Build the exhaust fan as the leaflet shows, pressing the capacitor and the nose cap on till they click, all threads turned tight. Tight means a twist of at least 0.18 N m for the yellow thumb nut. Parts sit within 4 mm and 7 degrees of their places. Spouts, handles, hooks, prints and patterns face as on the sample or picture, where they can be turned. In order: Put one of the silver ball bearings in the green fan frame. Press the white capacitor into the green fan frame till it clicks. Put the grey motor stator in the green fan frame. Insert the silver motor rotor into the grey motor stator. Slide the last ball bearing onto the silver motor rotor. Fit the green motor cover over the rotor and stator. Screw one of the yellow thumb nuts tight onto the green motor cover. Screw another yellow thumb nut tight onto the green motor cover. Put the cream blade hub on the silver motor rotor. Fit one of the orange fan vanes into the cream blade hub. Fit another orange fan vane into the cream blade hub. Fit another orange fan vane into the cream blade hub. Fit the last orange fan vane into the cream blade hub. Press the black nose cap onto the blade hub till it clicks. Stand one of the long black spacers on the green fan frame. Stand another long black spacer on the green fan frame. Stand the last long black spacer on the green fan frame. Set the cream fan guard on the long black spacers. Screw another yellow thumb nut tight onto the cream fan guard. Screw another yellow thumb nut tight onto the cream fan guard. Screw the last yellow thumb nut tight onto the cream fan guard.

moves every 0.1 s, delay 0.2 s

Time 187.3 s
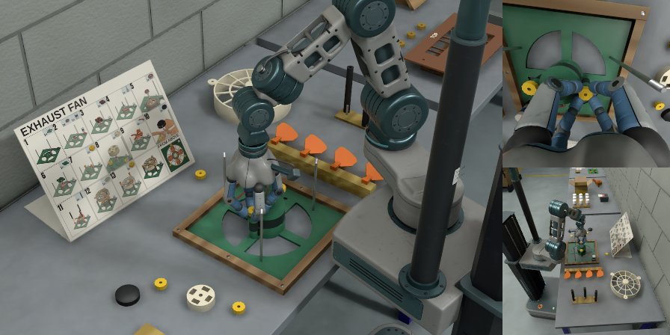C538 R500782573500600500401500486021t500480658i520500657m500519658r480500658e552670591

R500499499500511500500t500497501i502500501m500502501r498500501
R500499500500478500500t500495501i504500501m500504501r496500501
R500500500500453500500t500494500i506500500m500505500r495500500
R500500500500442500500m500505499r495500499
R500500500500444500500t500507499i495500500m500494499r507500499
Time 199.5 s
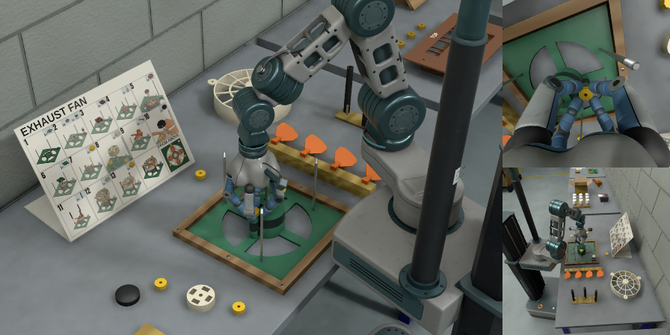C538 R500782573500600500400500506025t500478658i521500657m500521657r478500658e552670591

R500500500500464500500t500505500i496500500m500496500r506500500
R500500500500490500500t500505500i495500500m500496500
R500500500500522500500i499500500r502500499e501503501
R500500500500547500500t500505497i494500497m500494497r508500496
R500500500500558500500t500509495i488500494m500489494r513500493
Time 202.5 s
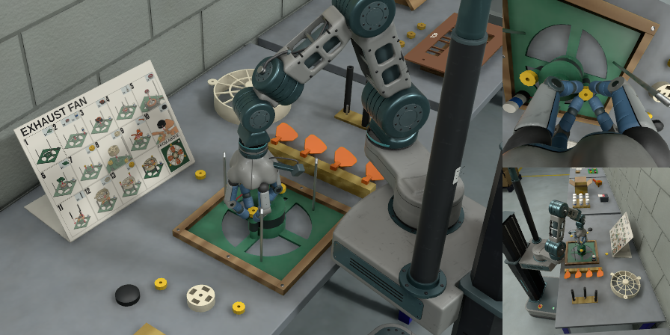C538 R500782573500600500406500466022t500479658i520500658m500520657r479500657e552670591

R500499500500536500500t500501499i497500499m500497499r503500499
R500499500500510500500t500497501i502500501m500503501r498500501
R500499499500478500500t500495501i504500501m500505501r495500501
R500499500499453500500t500495500i505500500m500506500r495500500
R500500500500442500500m500504500
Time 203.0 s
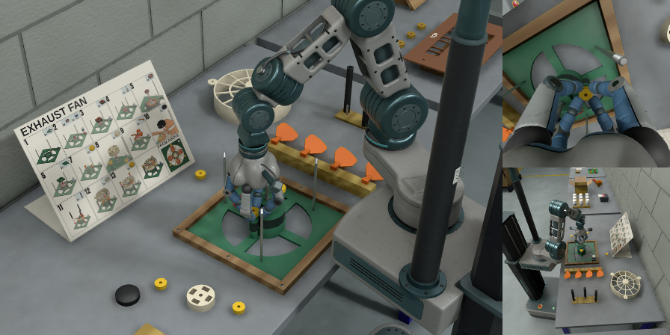C538 R500782573500600500403500523023t500479657i520500658m500520657r479500658e552670591

R501501501500444500500t500506500i495500500m500495500r506500500
R501500500500464500500t500505500i494500500m500496500r505500500
R500500500500490500500t500505500m500495500r505500500
R500500500500522500500t500501499i498500499r501500499
R500500500500547500500t500504498i493500497m500495498r507500497
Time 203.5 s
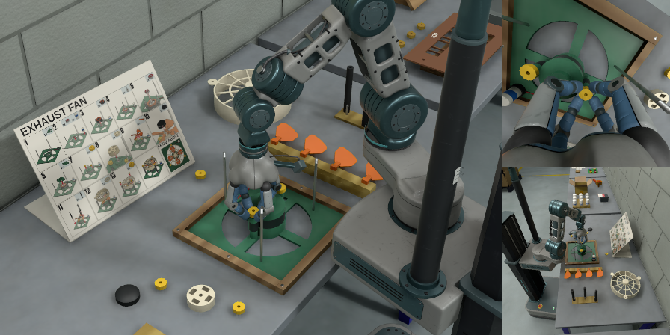C538 R500782573500600500416500445022t500479658i520500658m500521657r479500658e552670591

R500500500500558500500t500508496i487500494m500489495r513500494e501504501
R500500500500556500500t500510495i484500491m500486492r516500492
R500499500500536500500i485500492m500487493
R500499500500514500500t500509496m500487493
R500499500
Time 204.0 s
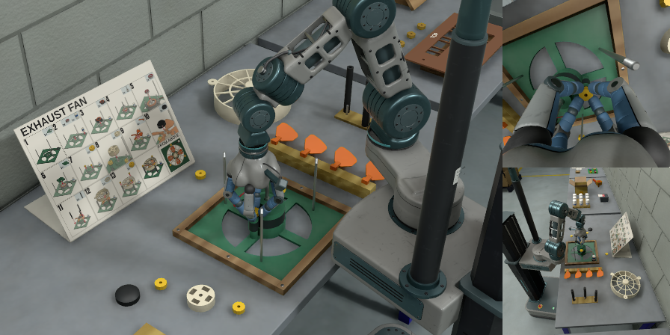C538 R500782573500600500403500524018t500481656i518500657m500519657r480500657e552671591

hold
Rt500506497i489500494m500490495r512500494
Rt500502499i496500498m500497498r504500498
R500499500500496500500t500499500i501500500m500501500r499500500
R500499500500476500500t500497500i503500500m500503500r497500500
R500500500500454500500t500496500i504500500m500504500r496500500
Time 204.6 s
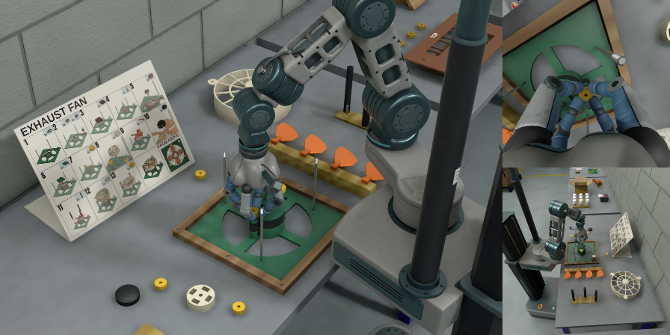C538 R500782573500600500404500527021t500480657i519500657m500520657r479500657e552671591

R500500500500442500500
R500500500500444500500t500503501i496500500m500497501r505500500
R500500500500464500500t500503501m500497501r505500500
R500500500500490500500t500504501i495500500m500496501r505500500
R500500500500522500500t500501499i498500499m500499499r501500499
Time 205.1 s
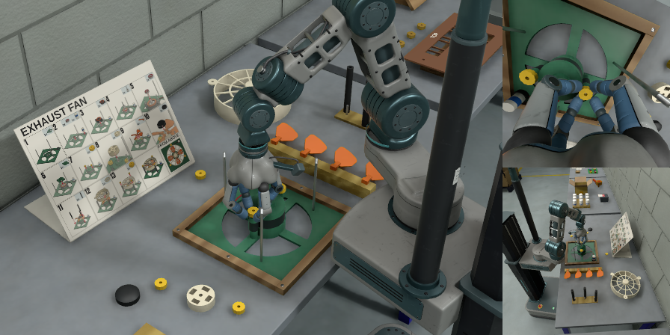C538 R500782573500600500416500446023t500479658i520500658m500521657r479500658e552670591

R500500500500547500500t500505497i493500496m500494496r507500496
R500500500500558500500t500508496i487500493m500488494r513500494
R500500500500556500500t500507497i488500494m500490495r512500495
R500499500500536500500t500502500i497500499m500497500r503500499
R500499500500510500500t500498501i502500501m500503501r498500501
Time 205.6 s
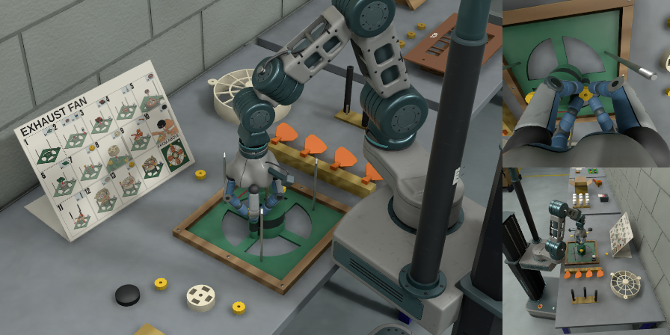C538 R500782573500600500401500517019t500480657i518500657m500518656r481500657e552670591

R500500500500478500500t500496501i504500501m500505501r496500501
R500500500500453500500t500494500i506500500m500506500r494500500
R500500500500442500500
R501500500500444500500t500506499i495500499m500495500r507500499
R501500500500464500500t500506500i494500500m500495500r506500500
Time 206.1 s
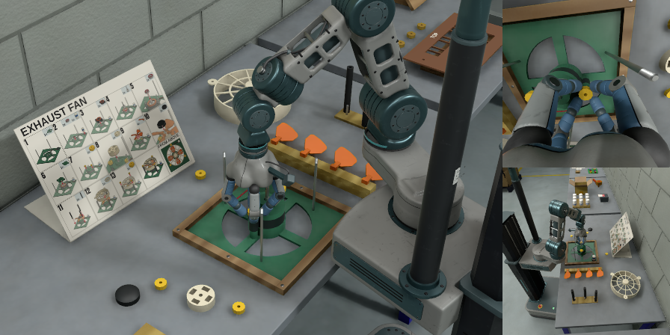C538 R500782573500600500401500484029t500475658i523500658m500524657r476500658e552670591

R500500500500490500500m500495500
R499500499500522500500i499500500m500499500
R499500499500547500500t500504498i494500497m500494497r507500496
R500500500500558500500t500508495i488500493m500489494r513500493
R500500500500556500500t500507496i489500494r512500494e501503501
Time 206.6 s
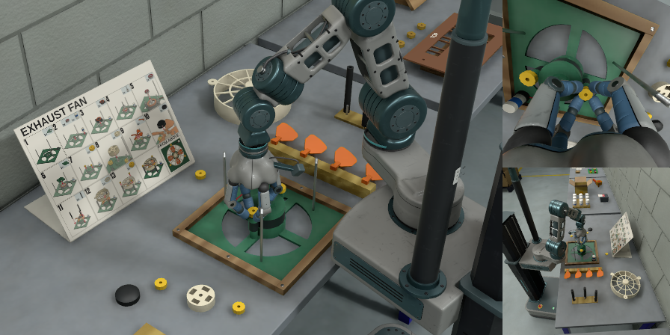C538 R500782573500600500403500475021t500480658i519500658m500520657r480500658e552670591

R500499500500536500500t500501500i497500499m500497499r503500499
R500499500500511500500t500498501i503500501m500503501r498500501
R500499499500478500500t500496501i504500501m500505501r495500501
R500500500500453500500t500494500i506500500m500506500r494500500
R501500500500442500500i506500500m500505500r494500499
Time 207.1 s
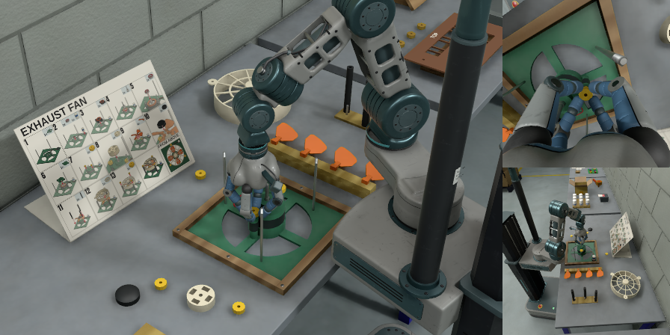C538 R500782573500600500403500524022t500479658i520500658m500520657r479500658e552671591

R500500500500444499500t500506500i494500500m500495500r506500499
R500500500500464500500t500505500i494500500m500496500r506500500
R500500500500490500500t500506500m500495500r505500500
R500500500500522500500t500501500i496500500m500495500r505500500
R500500500500547500500t500505498i493500497m500495498r506500497
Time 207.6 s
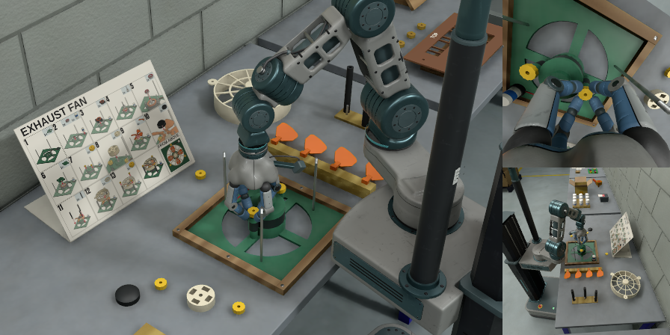C538 R500782572500600500416500445023t500479658i520500658m500521657r479500658e552670591

R500500500500558500500t500509496i488500494m500490495r512500494
R500500500500556500500t500511494i484500491m500486492r516500491
R500500500500536500500r515500492
R500500500500514500500
hold
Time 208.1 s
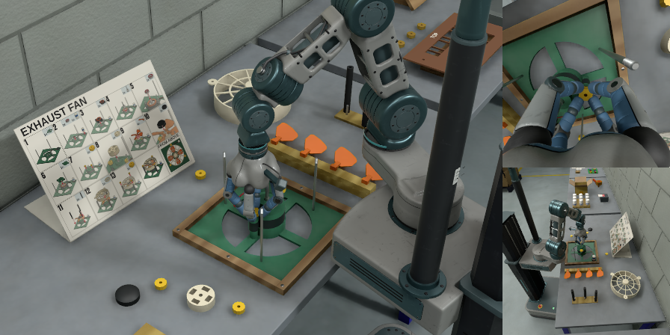C538 R500782573500600500403500524018t500481657i518500657m500518657r480500657e552670591

Rt500509496
Rt500508497i488500494m500489495r512500494
Rt500503499i495500498m500495498r505500498
R500499500500499500500t500499500i501500500m500501500r499500500
R500499500500481500500t500497500i503500500m500503500r497500500
R500500500500457500500t500496500i504500500m500505500r496500500
R501500500500443500500
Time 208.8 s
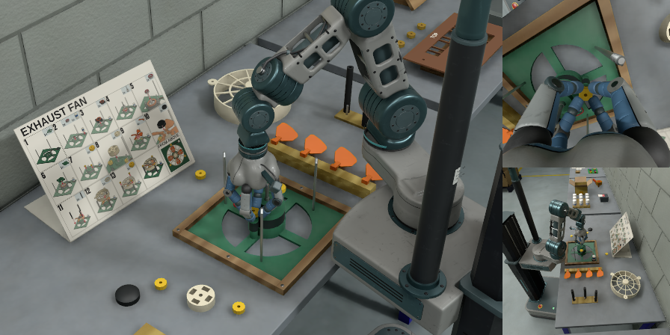C538 R500782573500600500404500529020t500480657i519500658m500519657r479500657e551670591

R500500500500441500500t500504500i496500500m500497500r504500500
R500500500500459500500t500505500
Rt500505500r505500500
R500500500500516500500t500501499i498500499m500499500r501500499
R500500500500544500500t500505497i492500496m500494497r507500496
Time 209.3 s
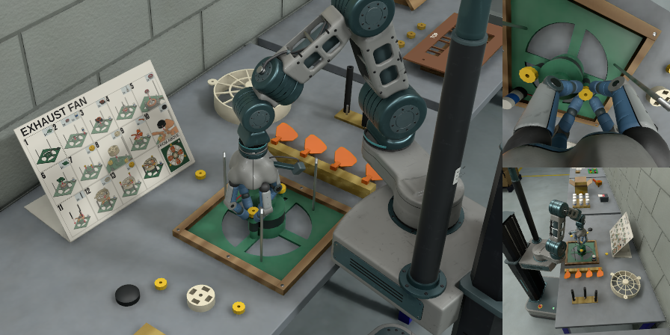C538 R500782573500600500416500445021t500480658i519500658m500520657r479500658e552670591

R500500500500558500500t500508496i486500493m500489494r513500493e501503501
R500500500500558500500t500509496i486500493m500488494r514500494
R500499500500540500500t500503499i495500498m500496498r505500498
Rt500498501i502500501m500502501r498500501
R500499500500484500500t500496501i504500501m500504501r496500501
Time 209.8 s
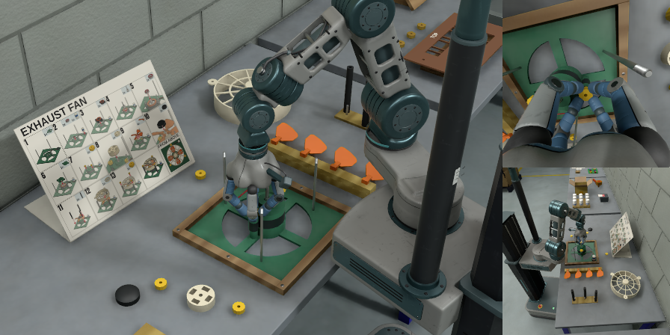C538 R500782573500600500401500514019t500481657i518500657m500519657r480500657e552671591

R500500500500457500500t500494500i506500500m500506500r494500500
R500500500500443500500m500505500
R500500500500442500500t500505500i496500499m500496500r505500500
R501500500500459500500t500505500i494500499m500496500r505500500
R500500500500484500500t500505500m500495500r506500500
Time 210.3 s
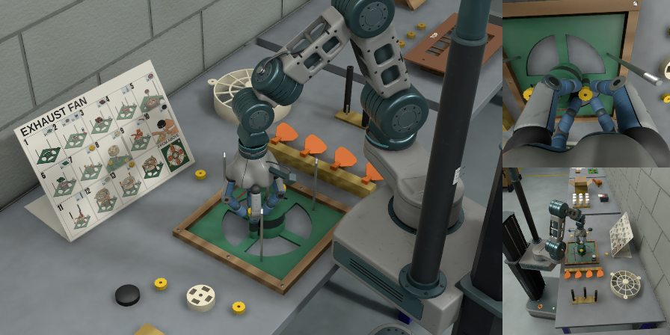C538 R500782572500600500402500478030t500475657i523500658m500524657r475500658e552670591

R500500500500516500500i499500500
R500500500500543500500t500505498i495500498m500495498r507500497
R500500500500557500500t500508496i489500494m500490495r512500494
R500500500500559500500t500509495i487500493m500488494r513500493
R500500500500541500500t500503499i495500498m500496498r505500498
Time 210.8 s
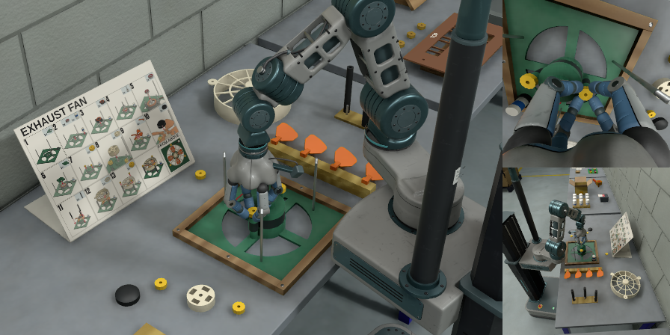C538 R500782573500600500404500471021t500480658i519500658m500520657r479500658e552670591

Rt500498501i502500501m500502501r498500501
R500499500500484500500t500496501i504500501m500504501r496500501
R500500500500457500500t500494500i506500500m500506500r494500500
R500500500500443500500t500495500i506500500m500506500r494500500
R500500500500441500500t500504500i496500500m500496500r506500499
